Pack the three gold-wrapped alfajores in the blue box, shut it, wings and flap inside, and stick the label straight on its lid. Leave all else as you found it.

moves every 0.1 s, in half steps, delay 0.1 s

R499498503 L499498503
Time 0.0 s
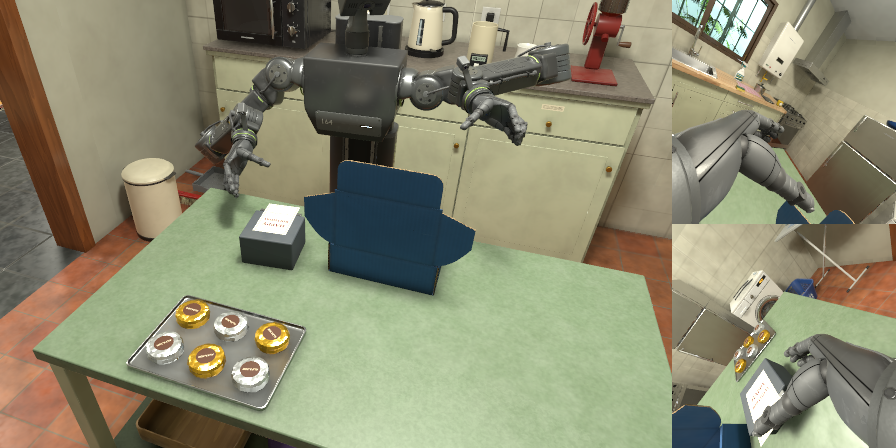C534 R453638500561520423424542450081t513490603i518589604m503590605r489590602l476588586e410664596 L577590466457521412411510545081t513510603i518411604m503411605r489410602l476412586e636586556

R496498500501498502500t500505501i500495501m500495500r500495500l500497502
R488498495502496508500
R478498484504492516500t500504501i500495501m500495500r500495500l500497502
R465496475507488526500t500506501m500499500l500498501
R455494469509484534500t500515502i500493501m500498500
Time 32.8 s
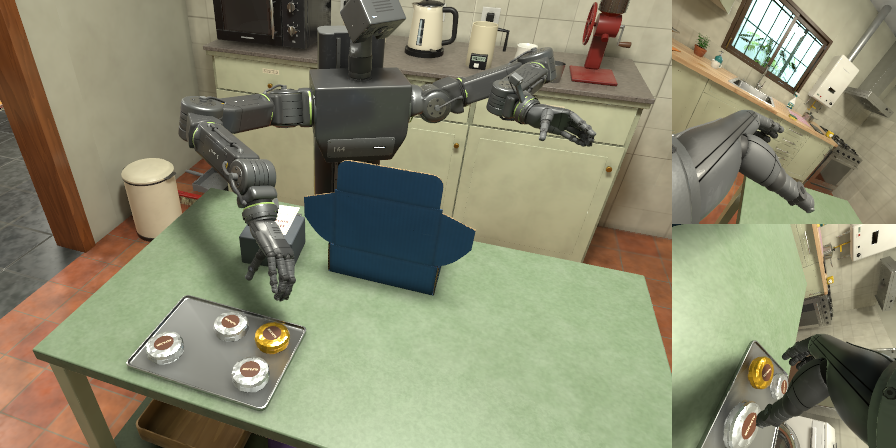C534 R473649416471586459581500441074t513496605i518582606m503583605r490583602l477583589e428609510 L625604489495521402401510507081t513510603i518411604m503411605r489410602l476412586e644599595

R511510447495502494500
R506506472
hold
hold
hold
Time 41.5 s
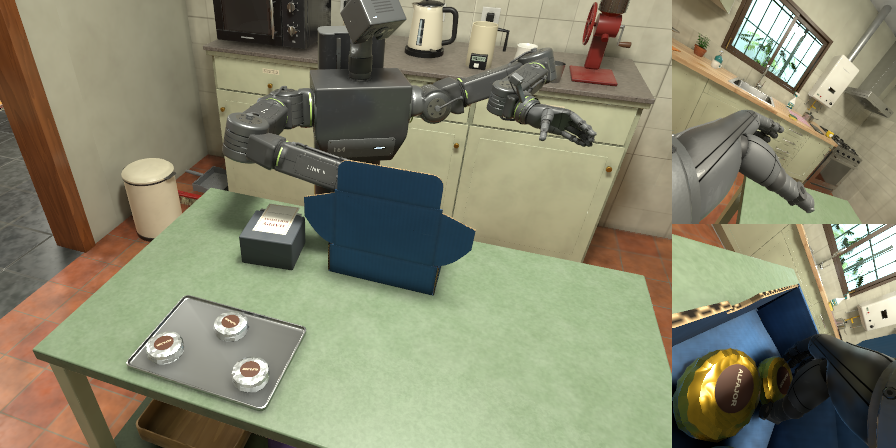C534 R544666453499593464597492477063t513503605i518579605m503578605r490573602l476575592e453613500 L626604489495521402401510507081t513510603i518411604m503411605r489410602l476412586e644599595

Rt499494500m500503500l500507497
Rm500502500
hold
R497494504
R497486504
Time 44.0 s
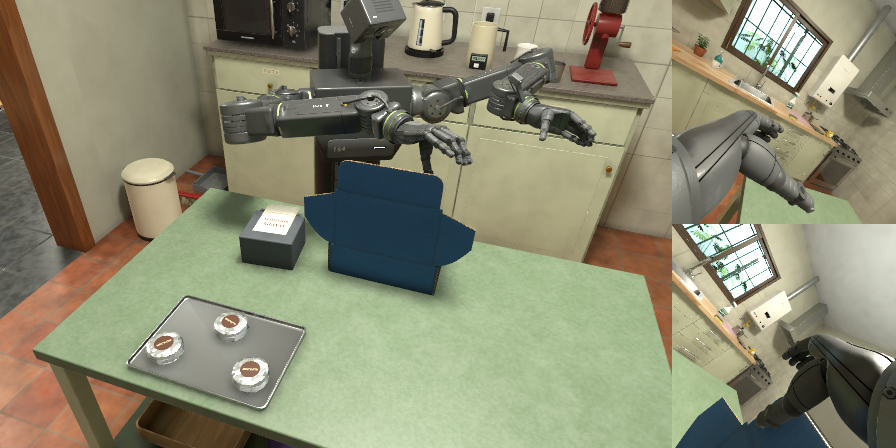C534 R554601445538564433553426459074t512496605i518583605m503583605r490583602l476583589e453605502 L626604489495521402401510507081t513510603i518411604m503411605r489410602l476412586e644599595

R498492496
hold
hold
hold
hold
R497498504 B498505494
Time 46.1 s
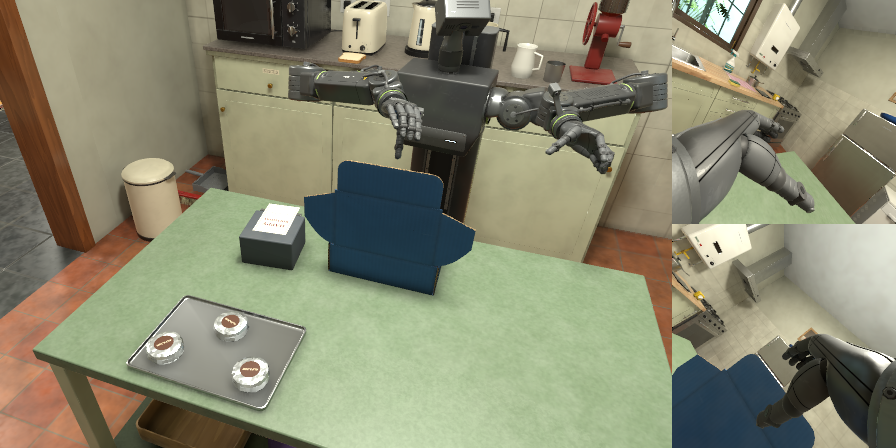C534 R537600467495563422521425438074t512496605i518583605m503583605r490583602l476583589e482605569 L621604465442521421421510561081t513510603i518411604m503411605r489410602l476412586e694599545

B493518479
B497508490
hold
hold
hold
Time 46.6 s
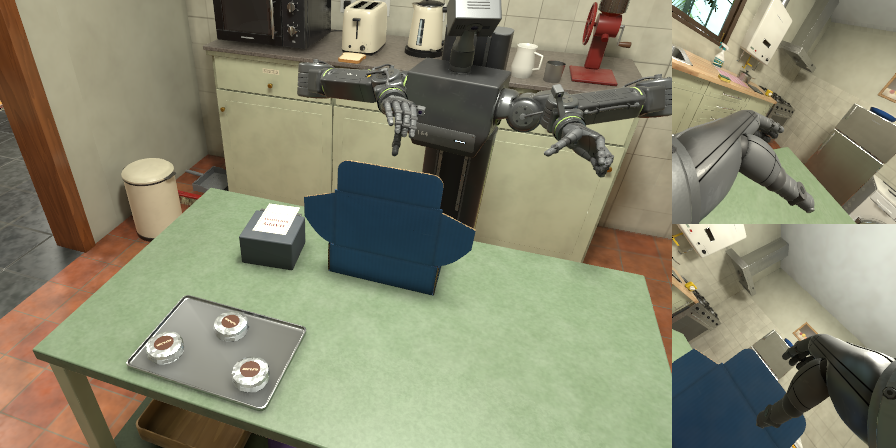C534 R535600470491563423517425437074t512496605i518583605m503583605r490583602l476583589e488605576 L619604463438521424425510565081t513510603i518411604m503411605r489410602l476412586e698599537

hold
hold
hold
hold
hold
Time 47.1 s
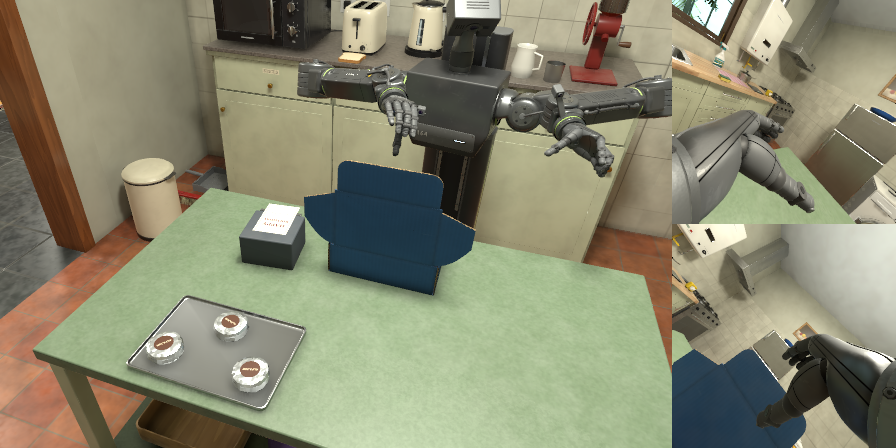C534 R536600470490563423517425437074t512496605i518583605m503583605r490583602l476583589e489605576 L620604463438521424424510565081t513510603i518411604m503411605r489410602l476412586e698599538

L501502502502500504500
L503514496510502515500e504508500
L502532490523506535500e510520502
L501552484538508559500e512532501
L493572483554510587500e516548501
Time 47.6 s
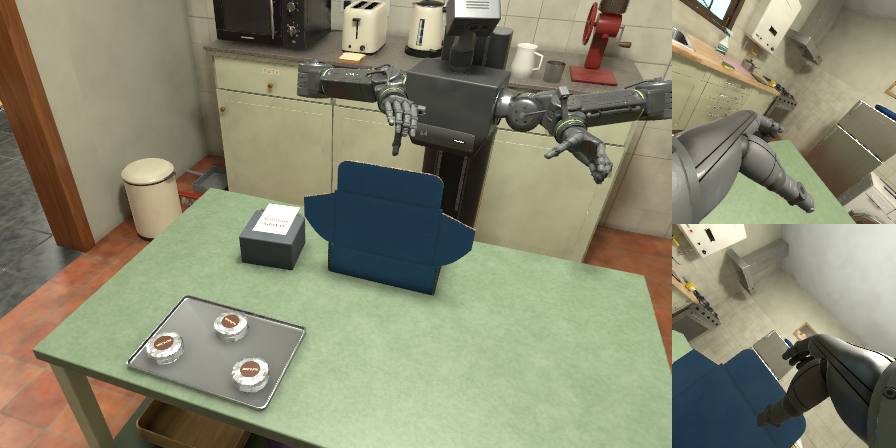C534 R536600470491563423517425437074t512496605i518583605m503583605r490583602l476583589e489605576 L620608462433518428426490567081t513510603i518411604m503410605r489410602l476412586e699602538

L483584484571512614500e518562500
L462588488586512640500e514574493
L440580493602510666500e507584483
L418562498616506685500e495588469
L399536496632504702500e482594457
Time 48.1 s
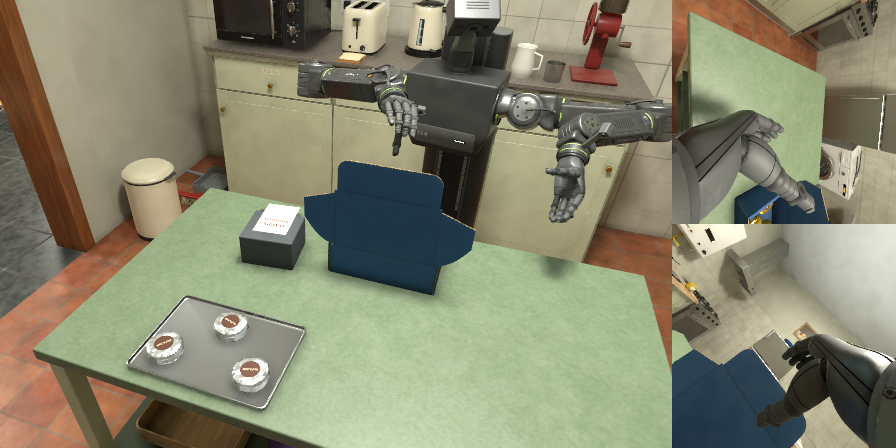C534 R536600470491563423517425437074t512496605i518583605m503583605r490583602l476583589e489605576 L613623459424489436478412541081t513510603i518411604m503410605r490410602l476412586e702614537

L387508491647502710500e463596442
L385484478662502713500e449578432
L389466463669504710500e431556423
L395460444672504701500e417536414
L406464427669502687500e407516413
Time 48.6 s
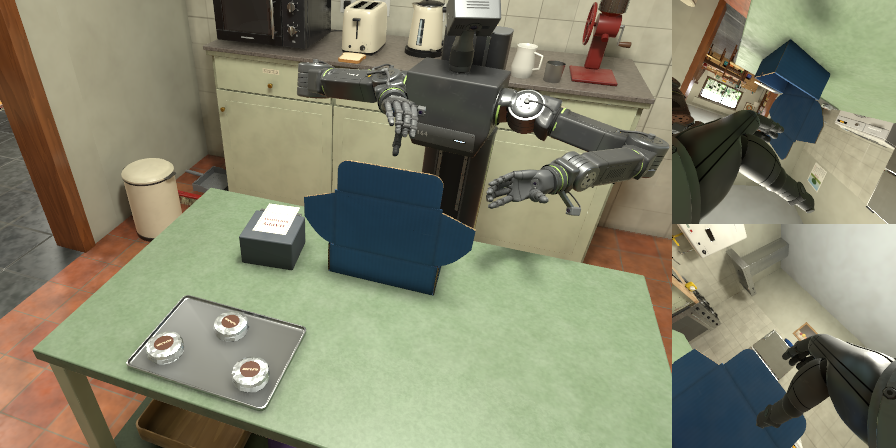C534 R536600470490563423517425437074t512496605i518583605m503583605r490583602l476583589e489605576 L591623453456483412590484458081t513510603i518411604m503410605r490410602l476412586e694631526

L418476416660498674500e399496415
L434490408645490659500e396474421
L456502406628480643500e402458433
Re503500496 L478508410606470625500e406442445
Re501504497 L499508420585460607500e415432458
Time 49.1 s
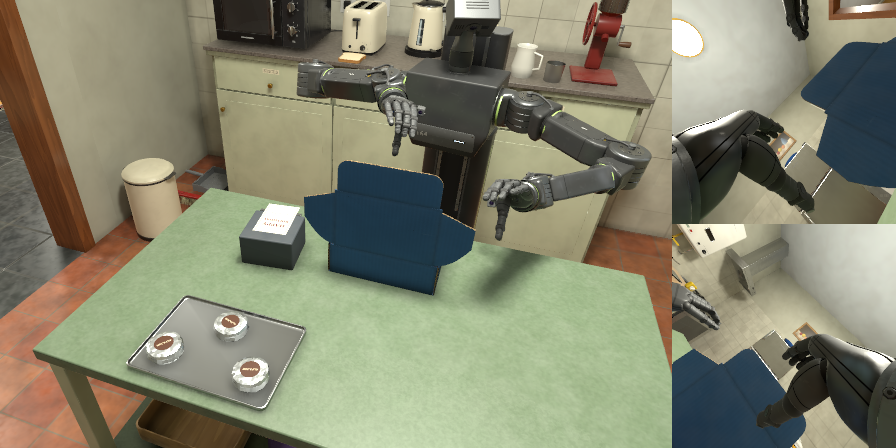C534 R536600470490563423517425437074t512496605i518583605m503583605r490583602l476583589e489605576 L576622433450532419522595524081t513510603i518411604m503410605r490410602l476412586e671628507

L519502432565454590500e428430470
L531496446547454573500e437432479
L538492460532456558500e448440486
L535488473519464542500e460452492
L527490483509474527500e470466495
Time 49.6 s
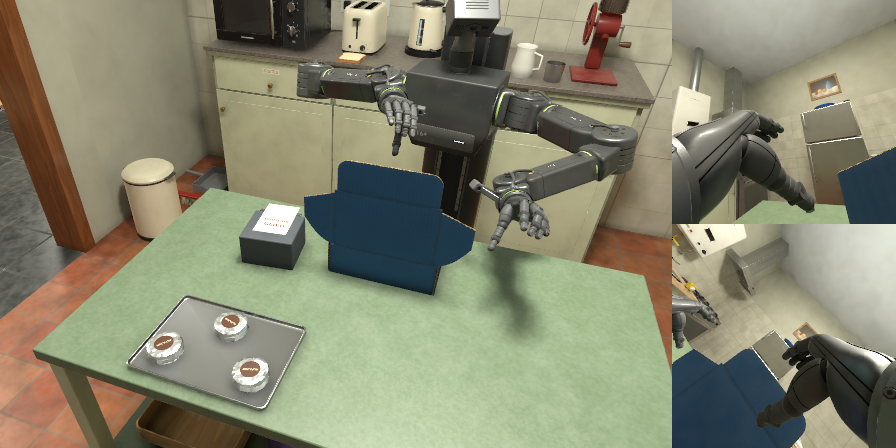C534 R536600470490563423517425437074t512496605i518583605m503583605r490583602l476583589e489605576 L580623422455536418466578553081t513510603i518411604m503410605r490410602l476412586e661617503

L516492492505484513500e483482498
hold
hold
hold
hold
hold
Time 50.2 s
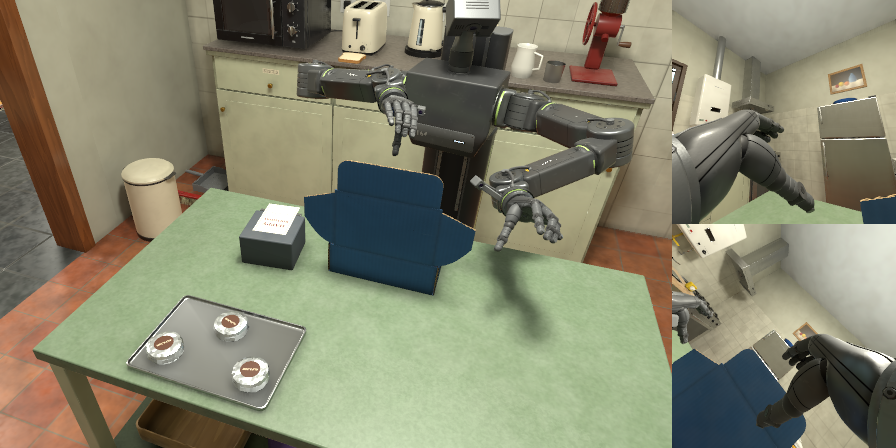C534 R536600470491563423517425437074t512496605i518583605m503583605r490583602l476583589e489605576 L583622420459535416455573552081t513510603i518411604m503410605r490410602l476412586e657613503

hold
L498496505
L497496508
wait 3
R497500495496502497500t500501500i500498500m500499500r500499500l500499501
R494502485494504497500t500505500i500494500m500495500r500494500l500496502
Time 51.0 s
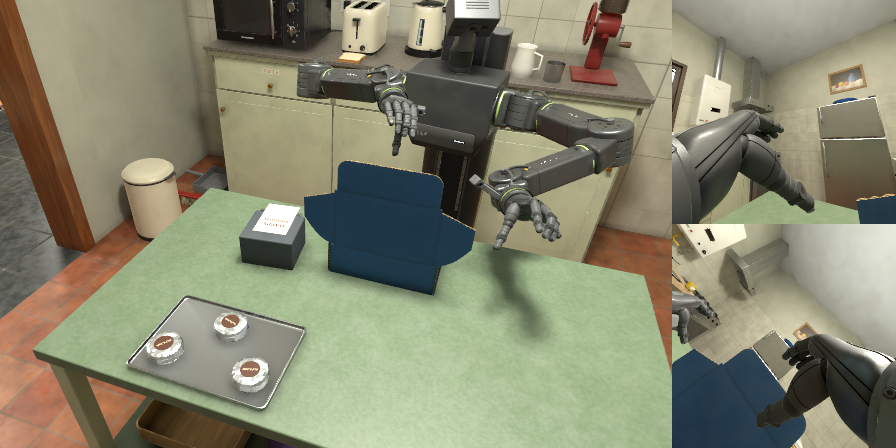C534 R536600470490563423517424437074t512496605i518583605m503583605r490583602l476583589e489605576 L583622421459535416455573552081t513510603i518411604m503410605r490410602l476412586e658613503

R488506468486508491500r500491500
R484508452480510488500t500504500i500495500m500495500r500496500l500497501
R478512437474514484500t500504500i500496500m500495500r500496500l500496502
R475516430471516483500t500504500m500496500e539570453
R475522430470516482500t500505500i500497500m500499500e545570452
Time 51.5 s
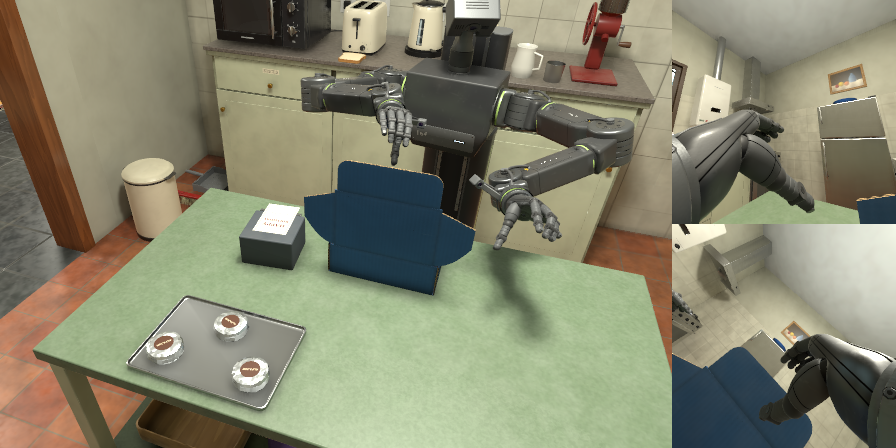C534 R533601461490554417507417445059t513503605i518574605m503575605r490575602l476577591e491613571 L583622421459535416455573552081t513510603i518411604m503410605r490410602l476412586e658613503

R478524435473516483500t500501500i500499500m500499500e548570457
R483520450477512487500t500503500i500498500m500498500
R487516466484510490500t500500499i500501500m500499500
R492510484t500499500i500501500
R495504496t500499500i500501500 L499496503
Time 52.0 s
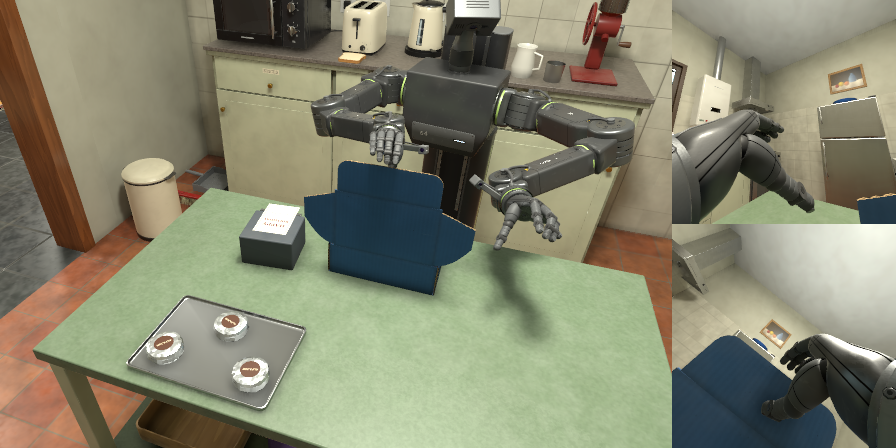C534 R529605449486542410495409458054t513506604i518573605m503573605r490574602l476575592e500625563 L583622421459535416455573552081t513510603i518411604m503410605r490410602l476412586e658612503

hold
hold
hold
hold
Le504528498
Le507556496
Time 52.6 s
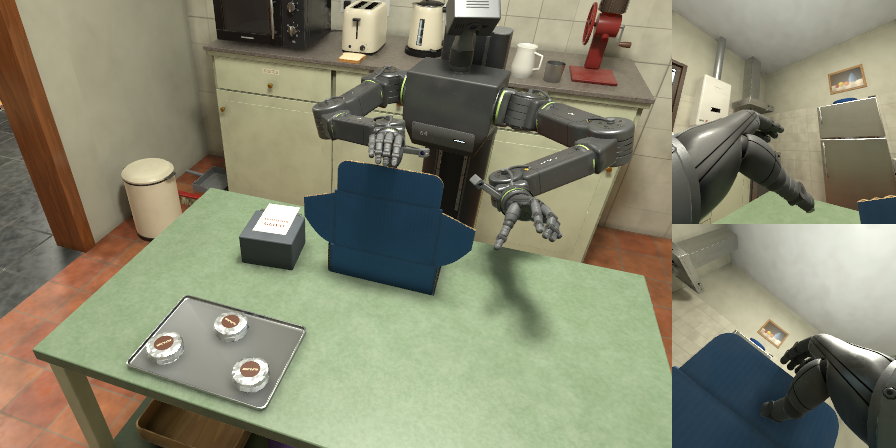C534 R528606448486541410494409460055t513505604i518573605m503573605r490574602l476575592e501626562 L583621420459535416455573552081t513510603i518411604m503410605r490410602l476412586e657612503

Le506576495
hold
hold
Re500502500 Le494586501
Le490604503
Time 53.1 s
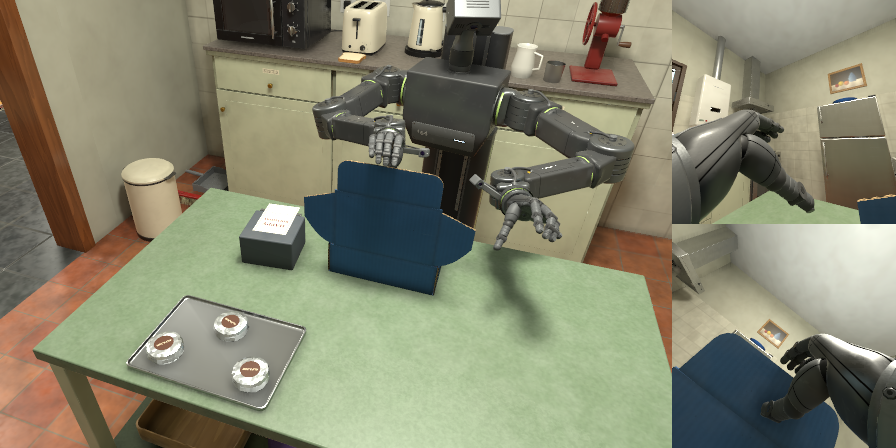C534 R529605448486541410494409460055t513505604i518573605m503573605r490574602l476575592e501626562 L583621420459535416455573552081t513510603i518411604m503410605r490410602l476412586e659622502

Le486614507
L504498500498500501500e480592508
Le472588510
Le464588514
Le456586516
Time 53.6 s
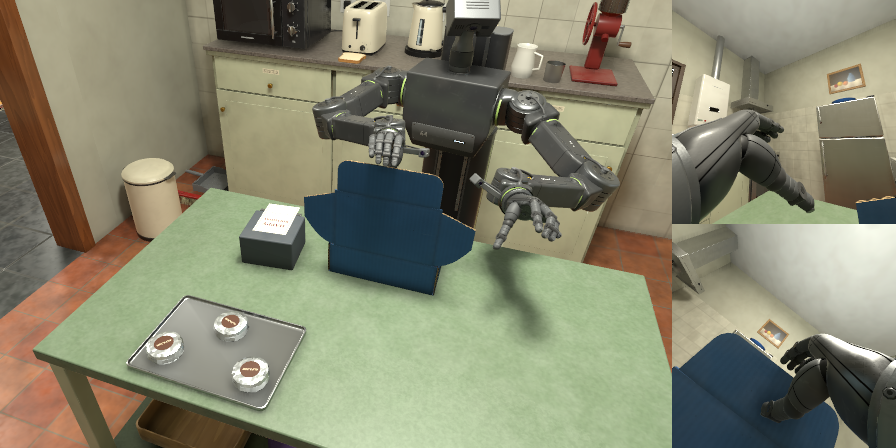C534 R528605448486541410494409460055t513505604i518573605m503573605r490574602l476575592e501626562 L583621421459535416456573552081t513510603i518411604m503410605r490410602l476412586e655645504

hold
Le477536507
hold
hold
hold
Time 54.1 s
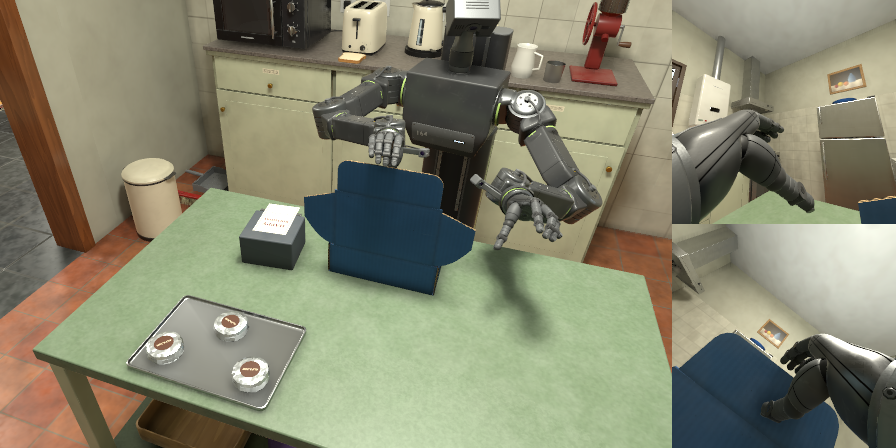C534 R528606448486541410494409460055t513505604i518573605m503573605r490574602l476575592e501626562 L583621420459535416455573552081t513510603i518411604m503410605r490410602l476412586e651653506

hold
hold
Re512532494 L500498504
Re524560490
Re536576486
R499500503e545578486
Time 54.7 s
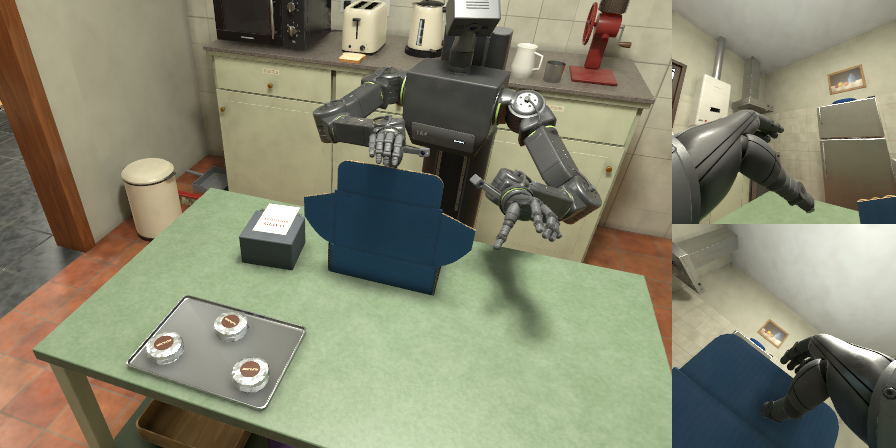C534 R529605448486541410494409459055t513505604i518573605m503573605r490574602l476575592e504633561 L583621421459535416455573552081t513510603i518411604m503410605r490410602l476412586e651653506

Re553576486
Re561572487
Re562562488
R495500503 L499498503
hold
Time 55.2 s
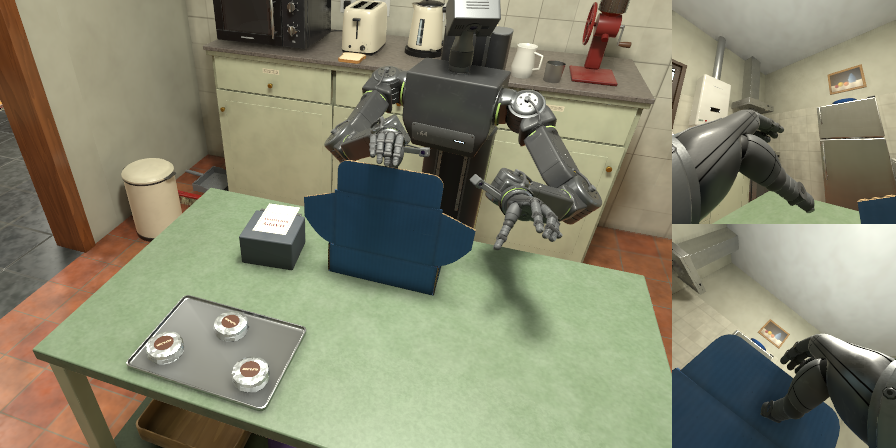C534 R529605448486541410494409459055t513505604i518573605m503573605r490574602l476575592e512645559 L583621421459535416455573552081t513510603i518411604m503410605r490410602l476412586e651653506

R497498504
hold
hold
R499502503
R499508503
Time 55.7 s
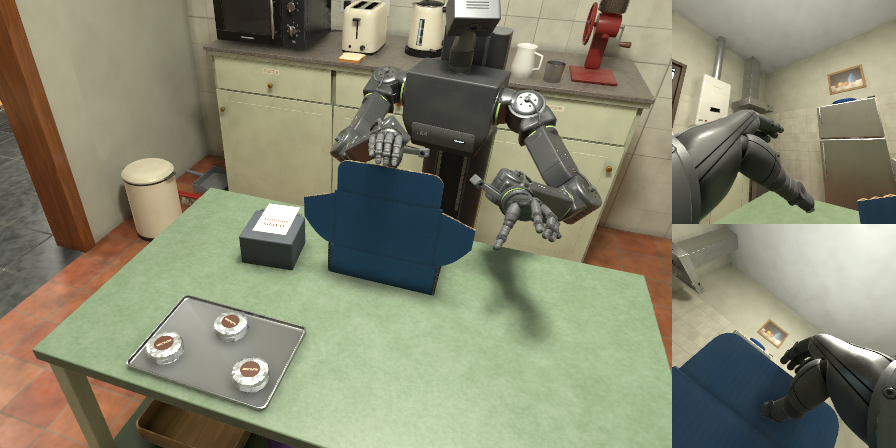C534 R529606448486541410494409460055t513505604i518573605m503573605r490574602l476575592e515647559 L583622421459535416455573552081t513510603i518411604m503410605r490410602l476412586e651653506

R498516501e497506504
R499522503e494508505
R501522511e491514509
R505520518e492520511
R508514528
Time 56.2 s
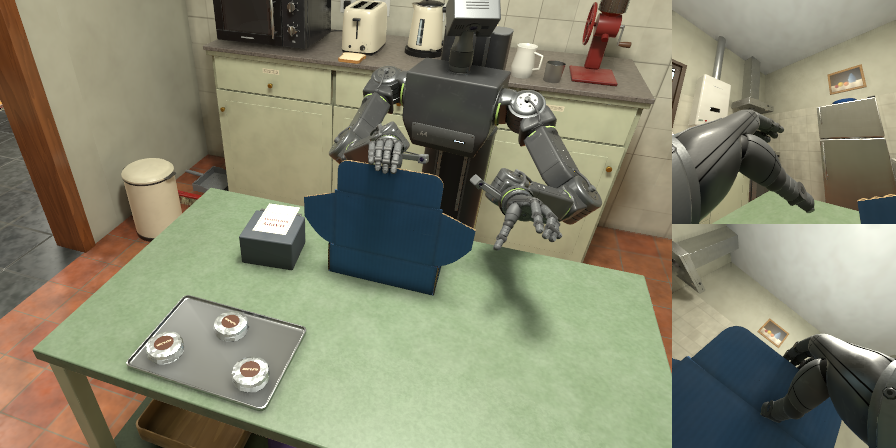C534 R529609448486541410494409460055t513505604i518573605m503573605r490574602l476575592e514649559 L583622420459535416455573552081t513510603i518411604m503410605r490410602l476412586e651653506

R510512533
R510512537
R510514537i500497500l501499500
R511518539
R512524541i499495501
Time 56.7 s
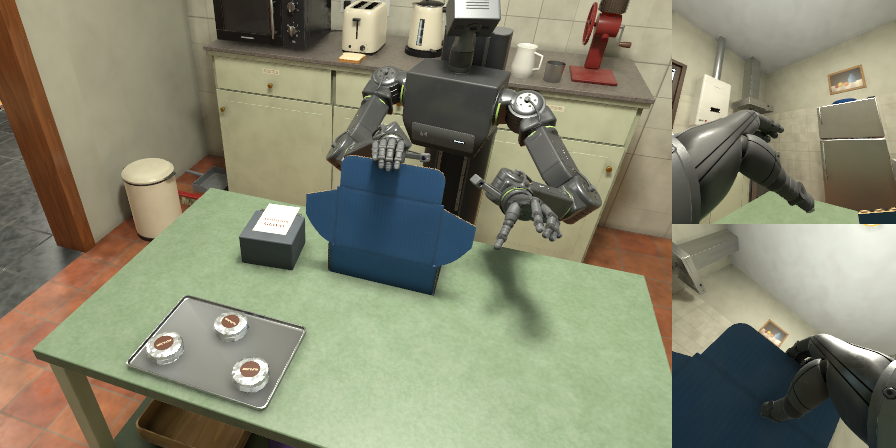C534 R531612455486540410494408460057t513505604i518577605m503573605r490574602l477578591e512654562 L583621421459535416455573552081t513510603i518411604m503410605r490410602l476412586e651653506

R511536544i499494501
R511548544i500492501
R509562538i500490501
R505574531i500488501l499494502e498554539
R500586518i500486501l499492503e501554540
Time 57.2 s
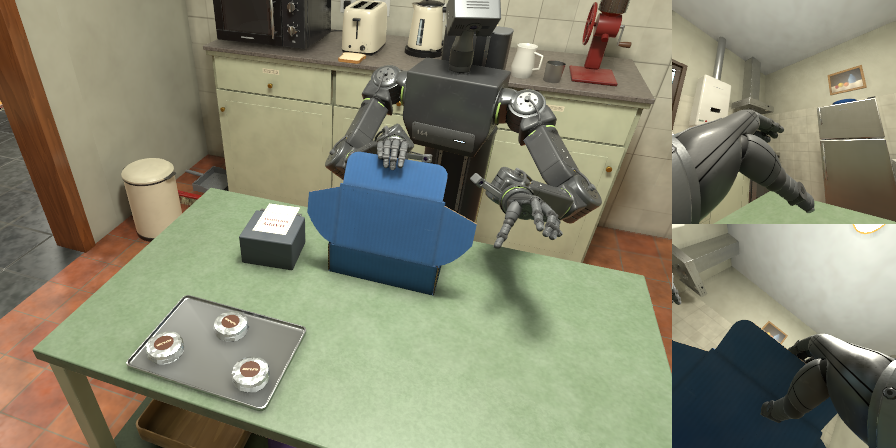C534 R534618465485539409494408461058t513506604i518579605m503573605r490574602l478581589e511663568 L584621421459534416455573552081t513510603i518411604m503410605r490410602l476412586e651653506

R498582513i500489501l499493503e503548537
R501566520i500491500l499494502
R501552529l500499500
R504528547m500497500l500502499
R507508566m500495500
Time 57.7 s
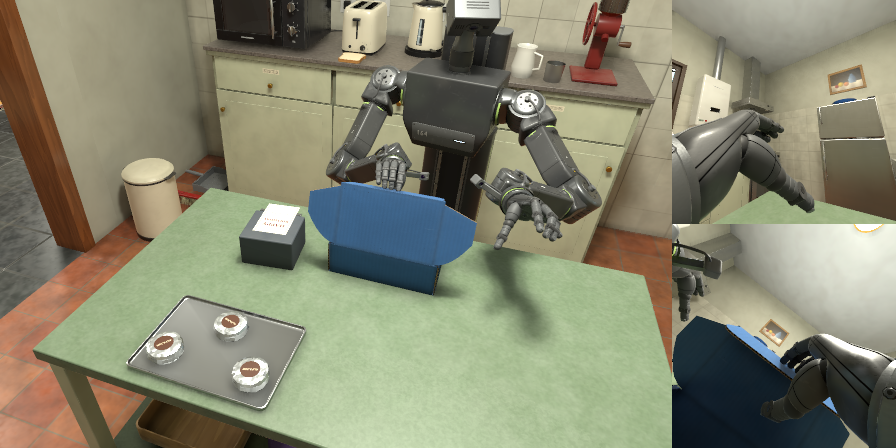C534 R535632470486540409494408461056t513505604i518572606m504576605r490574602l477573592e511674577 L583621421459535416455573552081t513510603i518411604m503410605r490410602l476412586e651653506

R507494580i499493500l500502500
R507488584m500496499
R506490571i499496500m500500499
R503494555i499498500m500501500e482508525
R500496531i500503500m500502501
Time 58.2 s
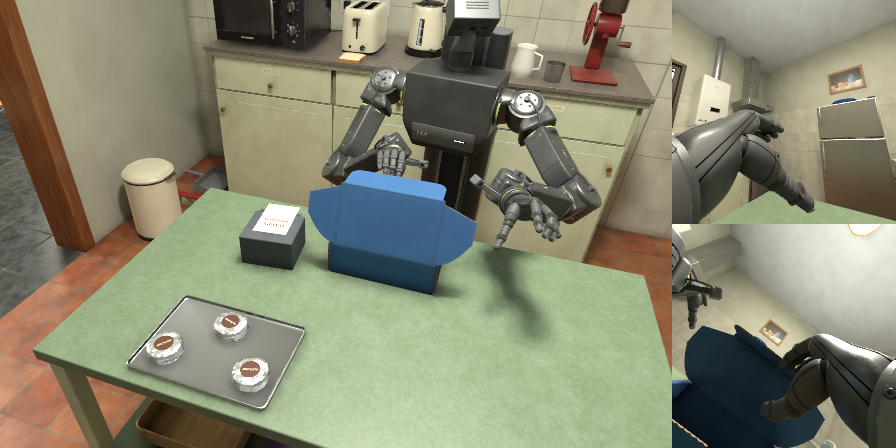C534 R537630484486541410494409460051t513506604i517566606m504572605r490574602l477575592e508677583 L583621421459535416455573552081t513510603i518411604m503410605r490410602l476412586e651653506

Ri501506500
Ri501506500
R500498504
hold
hold
R484498499498502496500t500494500i500506500m500505500r500506500l500505498
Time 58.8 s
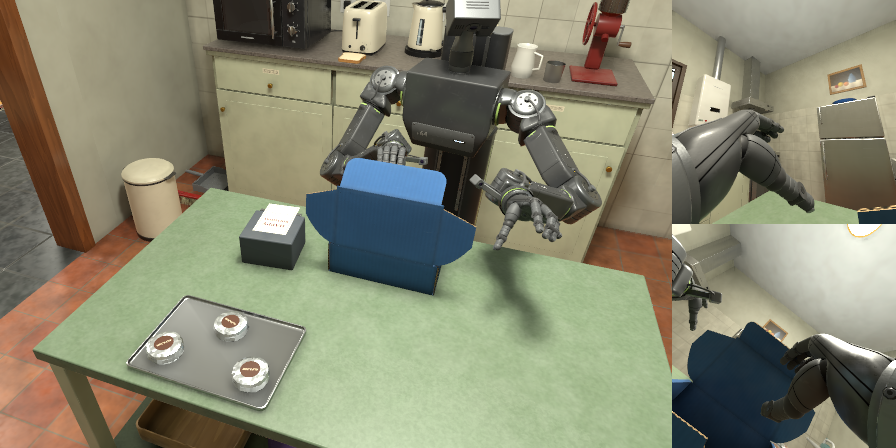C534 R537630487486541410494409460055t513506604i518573606m504574606r490574602l477575592e507678585 L583621421459535416455573552081t513510603i518411604m503410605r490410602l476412586e651653506

R465496493495504491500t500489500i500512500m500511500r500511500l500510496 L498498505
R431492484494510480500t500485499i500514499m500515500r500515500l501508496 L495498507
R404486475492514472500i500509498l500507497 L491500509
R381482470490516467500m500505499l499506497 L489500510
R369480464488518464500e497490490 L489502510
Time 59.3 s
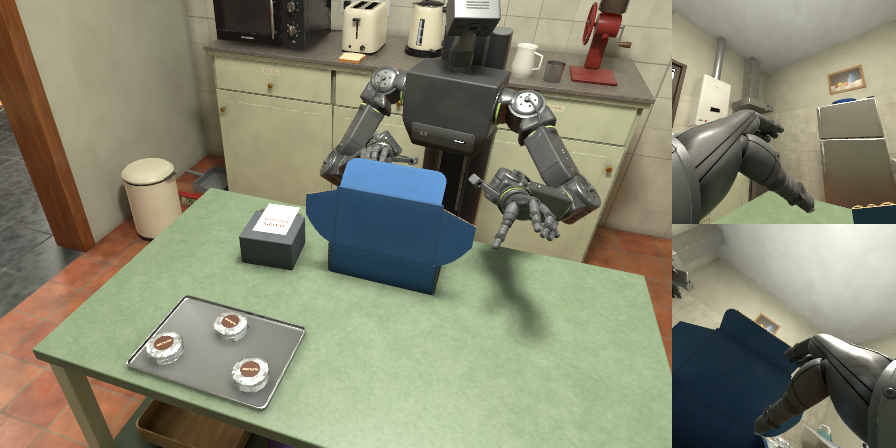C534 R525629483486539409481409463081t513490603i518587605m504589606r490589603l477583588e506678585 L582622421459535416455573552081t513510603i518411604m503410605r490410602l476412586e651653506

R362480464489520461500 L490500512
R362480464489520461500e489474479 L490500512
R362478464489520461500e483464475 L490500512
R363476461489522461500e485458467 L490500512
R368478458490520463500e485452463 L490502512
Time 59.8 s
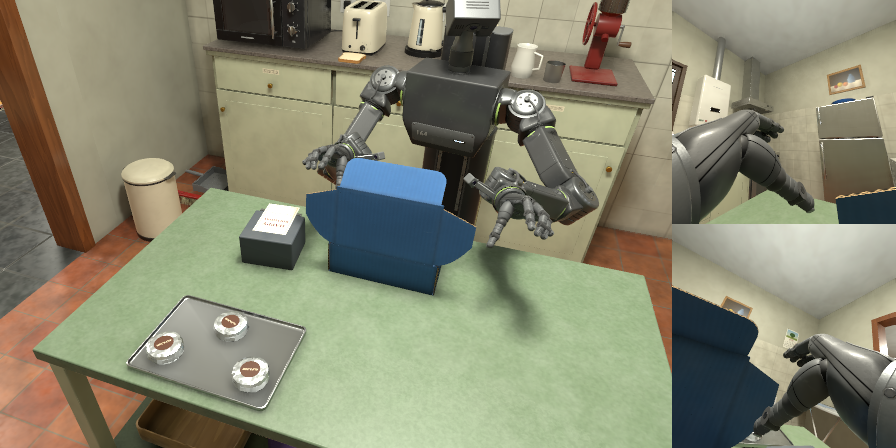C534 R494624474484536408450417476081t513489603i518586605m504589605r490590603l476588586e504672581 L580622423459535416455573552081t513510603i518411604m503410605r490410602l476412586e649654506

R378480455491520464500e484444461 L490502512
R406488450492516472500e485438458 L489502510
R437492445494512480500e498442456 L488500511
R475498448e513456460 L484500513
R505500457e522472464 L481498515497500499500
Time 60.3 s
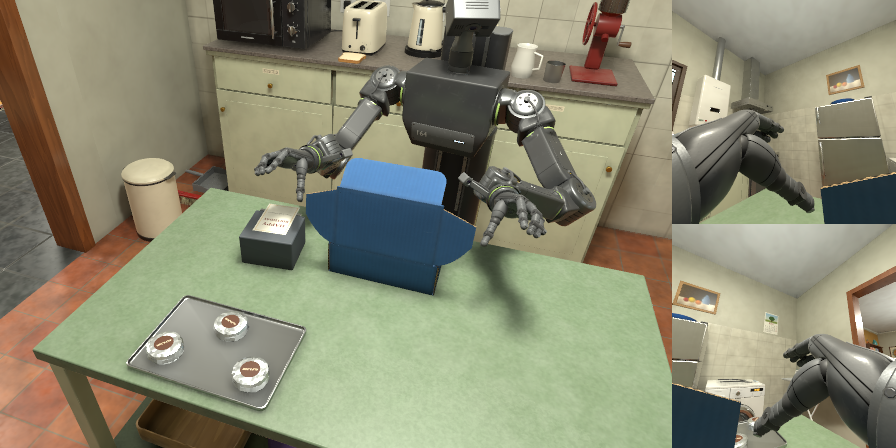C534 R476623465481535408434426485081t513489603i518586605m504589605r490590603l476588586e501663575 L578623425459535416455573552081t513510603i518411604m503410605r490410602l476412586e648655506

R521500476499500503500e518488479 L480498517496502497500
R529498494499496507500 L480498522495504494500
R531496511498490514500 L482496530491510487500
R533496521500486522500 L484496540488514481500
R540496529503480528500 L483498549487520475500
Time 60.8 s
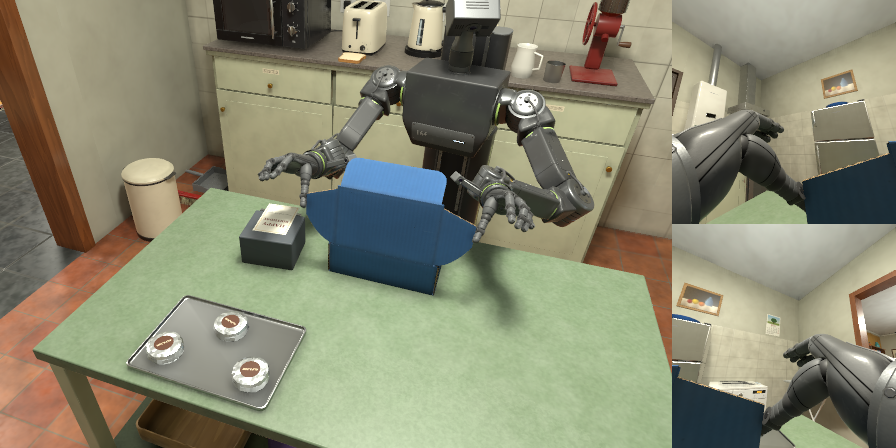C534 R480622461482534408438423484081t510491604i518586605m504589605r490590603l476588586e503661572 L574622429458533416460577550081t510509604i518411604m503410605r490410602l476412586e647655506

R545498531508478532500t504497499 L480498553487522471500t504503499
R550498526514476531500t507496499 L475498551493524465500t507505499
R550500519522476529500t509494499 L469500545501524463500t509506499
R550502510531476525500t512494499 L466502538509524461500t511507499
R547506503538478521500t512495499 L464504530516522462500t511505499
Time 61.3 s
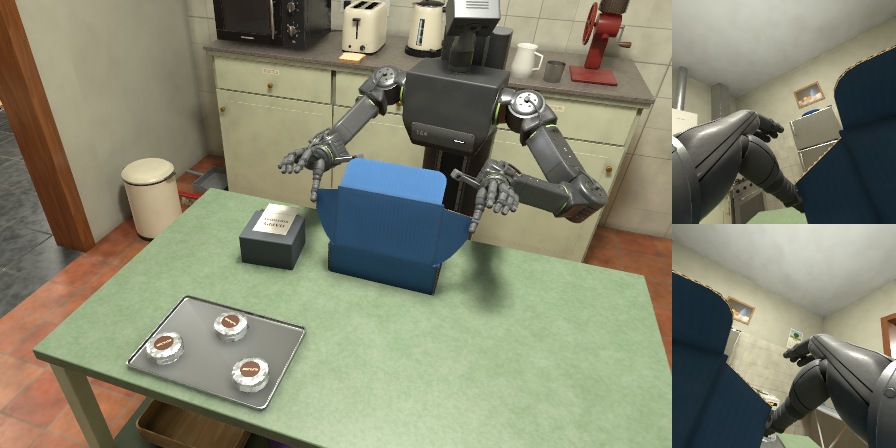C534 R490622466489541409461414466081t510490603i518586605m504589605r490590603l476588586e492658580 L569623439453542422491585551081t510510603i518411604m503410605r490410602l476412586e656652506

R546508497541478517500 L461504525521522462500t509504499
R545508495541476517500t508498499 L458506524521522462500
R543504496535472516500 L459504521519528468500e494452485
R541500497531468511500t504500500 L461500520516532474500t502500500e498452488
R537496497522460507500 L466496517513538482500t501499500
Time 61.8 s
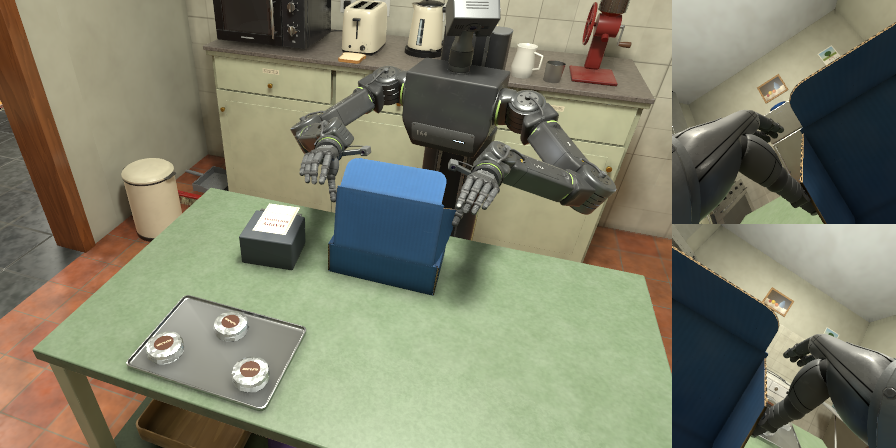C534 R499625465497561421478422441081t518487602i518587605m504589605r490590603l476588586e486646581 L562625444454561436519577560081t517514602i518411604m503410605r490410602l476412586e655644504

R534492496514456502500 L470492516511544490500t500498501
R529490496509452500500t502501500 L474490516509548495500
R526488498507450496500t502502500e491430500 L476488515506550499500t501498501
R520486499506452495500e503458489 L478488514504550500500t502497501
R518484500504452495500t502502500 L480488513504550500500
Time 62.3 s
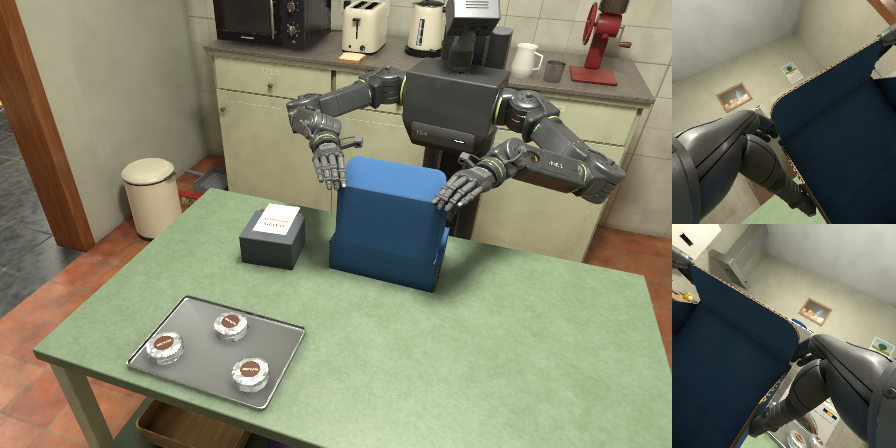C534 R507624464522570432504429429081t517488602i518587605m504589605r490590603l476588586e482629581 L555624447440569459546571553081t513513602i518411604m503410605r489410602l476412586e659634503

R520486499504452495500t499503500 L483490511507550501500t502497501
R522488500503450496500t498504501 L487488509507548501500t502497501
R523490501502450495500t501504501 L488488508507546501500
R522494502502452495500t500504501 L488488508505544502500
R517494502503462496500t503504501 L488490511504538503500t502496501
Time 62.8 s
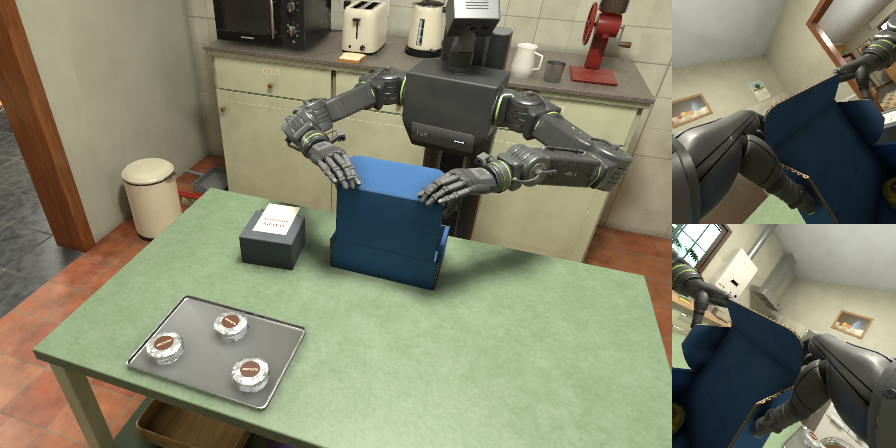C534 R510623463543571444524431431081t514489602i518587605m504589605r490590603l476588586e488631574 L552623449432571482561569540081t513512603i518411604m503410605r489410602l476412586e659627502

R513496502501472497500t502504501 L490492512504528503500
R509496504502484499500 L494496510
Rt501505502 L497496508501508502500
Rt499505501 Lt502496501
Rt503504501 Lt502496501
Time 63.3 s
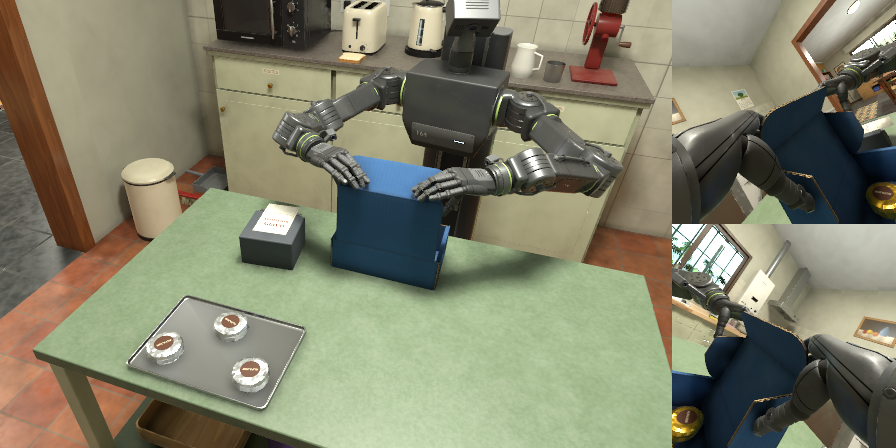C534 R513622463552571453534432435081t512491602i518588605m504589605r490590603l476588586e495629567 L550622451429571494566569531081t513510603i518411604m503410605r489410602l476412586e653631501

hold
Rt503503501 Lt502496501
Lt502495501
Rt499503500 Lt502496500
Rt503502500 Lt501498500
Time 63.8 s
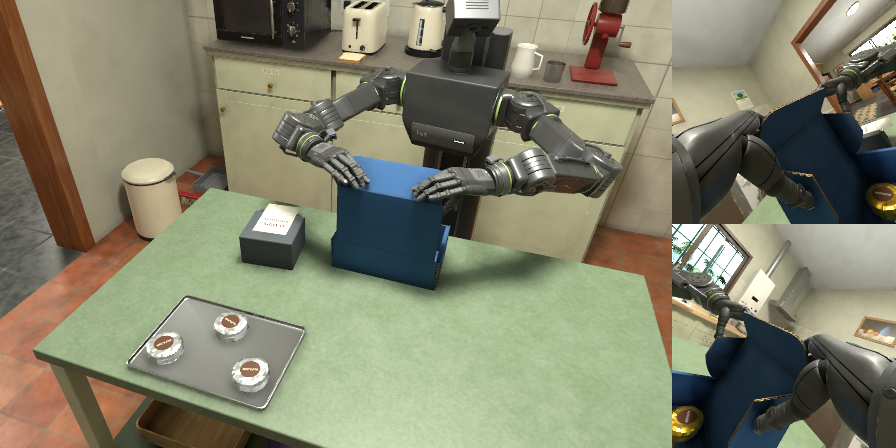C534 R513622463552571453534432435081t513491602i518588605m504589605r490590603l476588586e495629567 L550622451429570494566569530081t514507603i518411604m503410605r489410602l476412586e653631501

L499498503t501499500
Rt503502501 Lt502499500
Lt501498500
Rt500502501
Rt502502500
hold
Rt502502500
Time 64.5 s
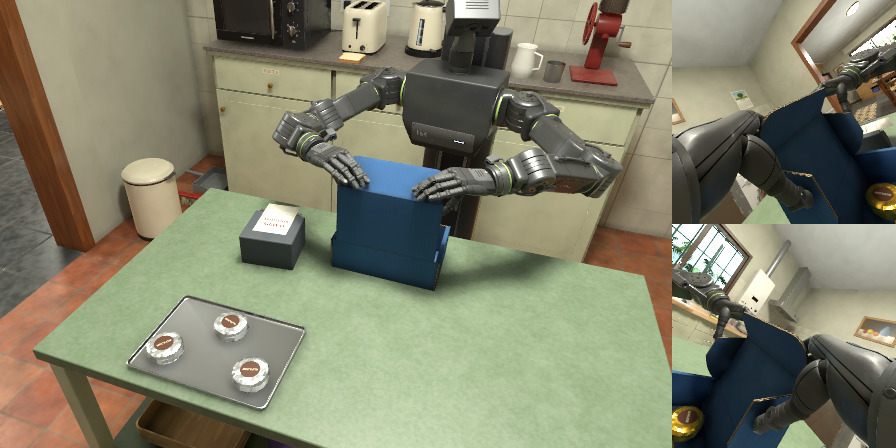C534 R513622463552571453534432435081t514491602i518588605m504589605r490590603l476588586e495629567 L550622451429570494566569530081t513508603i518411604m503410605r489410602l476412586e653631501

Rt501502501
Rt500502501
Rt499502500
Rt502502500
hold
Rt502502501
Rt501502501
Rt499502501
Rt503502501
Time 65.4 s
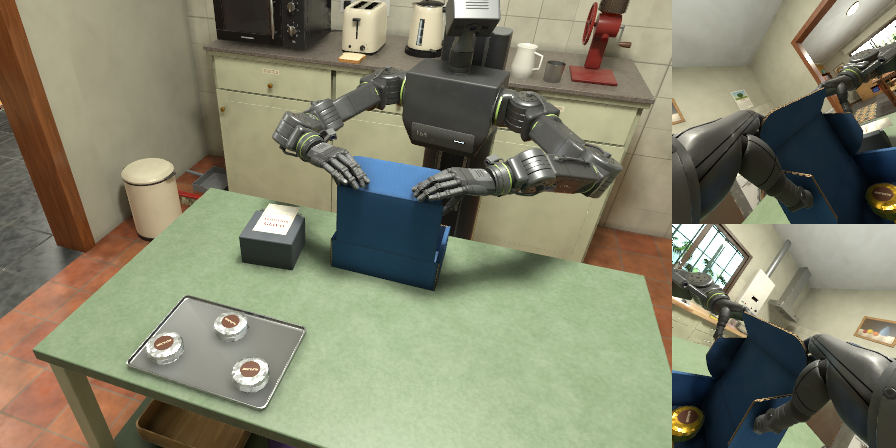C534 R513622463552571453534432435081t514491602i518588605m504589605r490590603l476588586e495629567 L550622451429570494566569530081t513507603i518411604m503410605r489410602l476412586e653631501

Rt503502500
Rt502502500
Rt500502500
Rt498502500
Rt503502501
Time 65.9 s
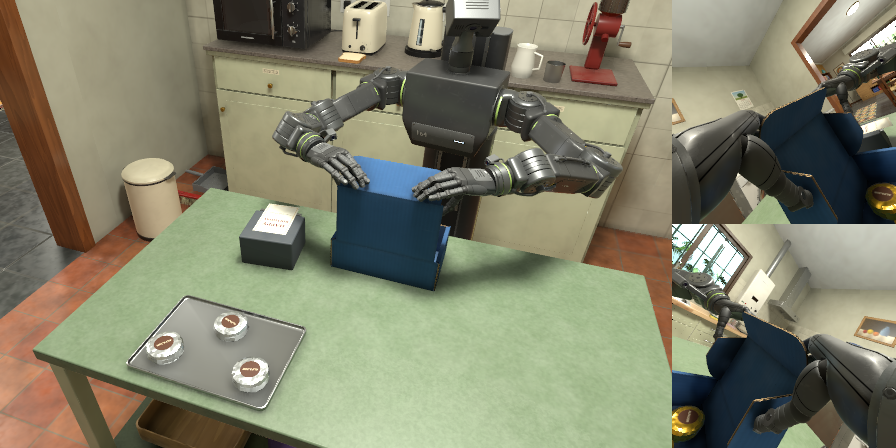C534 R513622463552571453534432435081t514491602i518588605m504589605r490590603l476588586e495629567 L550622451429570494566569531081t513507603i518411604m503410605r489410602l476412586e653631501

Rt503502501
hold
Rt501502501
hold
Rt499503500 Lt500499500
Rt503502500
Rt503502500
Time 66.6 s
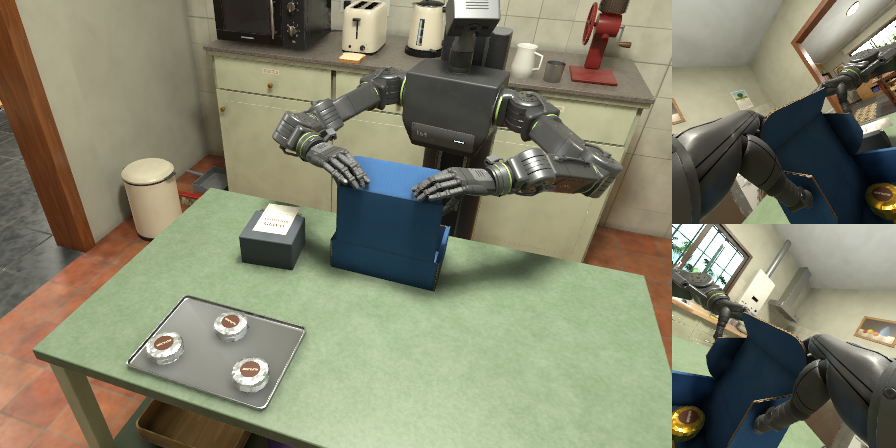C534 R513622463552571453534432435081t513491602i518588605m504589605r490590603l476588586e495629567 L550622451429570494566569530081t513507603i518411604m503410605r489410602l476412586e653631501

Rt502502501
R502498504501500502500 L498498505501500497500
R505498504505498504500t499503501 L497496506501502493500
R508498507507498510500t502502500 L496496509500504487500
R512498514510496515500 L495496516497506481500t502499501
R516500523505492518500t502502500 L499502528493508481500
